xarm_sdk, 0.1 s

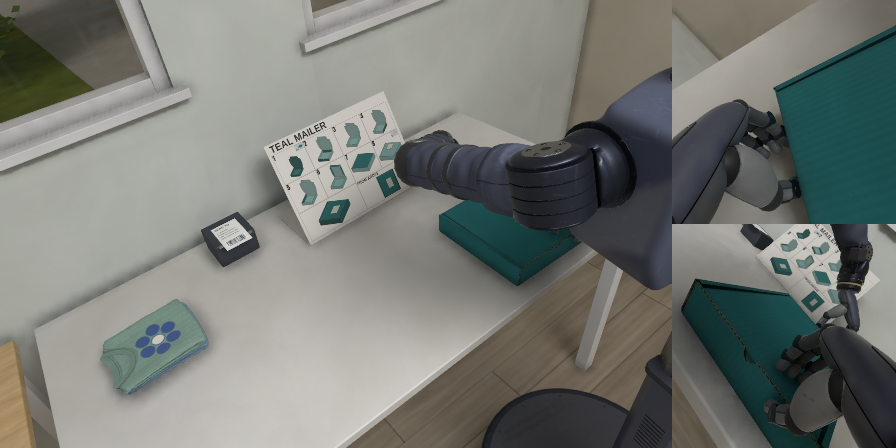R 297 -113 62, 27 22 -94, 72 60 35, 34, tips 15 22 124, 21 71 125, 4 72 125, -12 72 121, -27 74 110. L 564 -53 45, -17 -2 -98, -24 97 2, 34, tips 15 -22 124, 21 -71 125, 4 -71 125, -12 -72 122, -27 -74 109. Base. Camera -322 664 902, 74 -24 -63, -41 -90 -14
right.set_servo_cartesian([296.7, -113.0, 62.1, 159.7, 0.1, 129.7])
right.set_gripper_position(302)
right.move_thumb(15.1, 22.5, 124.0)
right.move_index(21.3, 71.5, 125.0)
right.move_middle(4.3, 71.7, 124.8)
right.move_ring(-12.3, 72.0, 121.5)
right.move_little(-27.1, 73.8, 109.6)
left.set_servo_cartesian([564.4, -52.6, 44.6, 179.0, -9.9, -165.7])
left.set_gripper_position(300)
left.move_thumb(14.9, -22.2, 124.3)
left.move_index(21.3, -71.1, 125.3)
left.move_middle(3.9, -71.2, 125.1)
left.move_ring(-12.5, -72.1, 121.9)
left.move_little(-27.3, -74.0, 108.9)
base.move(0.0, 0.0, 0.0)

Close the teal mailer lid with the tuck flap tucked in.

right.set_servo_cartesian([296.7, -113.1, 59.1, 160.0, 0.0, 129.7])
right.set_gripper_position(297)
right.move_thumb(14.5, 23.2, 124.0)
right.move_index(21.3, 71.6, 124.9)
right.move_middle(3.3, 69.7, 125.7)
right.move_ring(-12.3, 71.8, 121.5)
left.set_servo_cartesian([564.6, -52.8, 44.5, 179.0, -9.9, -165.7])
left.move_thumb(14.5, -22.0, 124.5)
left.move_index(21.3, -71.4, 126.0)
left.move_middle(3.9, -70.7, 125.5)
left.move_ring(-12.3, -71.6, 122.0)
left.move_little(-27.1, -73.6, 108.7)
